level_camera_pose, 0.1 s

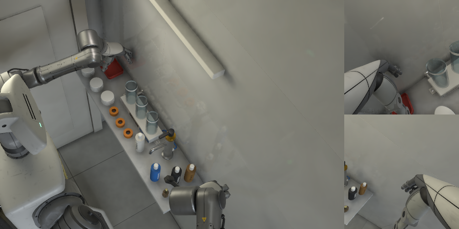R 203 1245 414, 0 100 0, 85 0 53, 104, tips 9 -10 133, 25 112 135, 7 113 135, -11 113 131. L -123 1441 1073, -1 100 0, -85 -1 -53, 104, tips 9 10 133, 26 -112 135, 7 -113 135, -11 -43 71. Base. Camera 1600, 7 86 50, 100 -8 0
R551811354500600500585500553104t500500500i500500500m500500500r500500500 L469860518499600500415499447104t500500500i500500500m500500500r500500500 B500500500

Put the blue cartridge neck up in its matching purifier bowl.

L469860519500600500415500447104t500499501
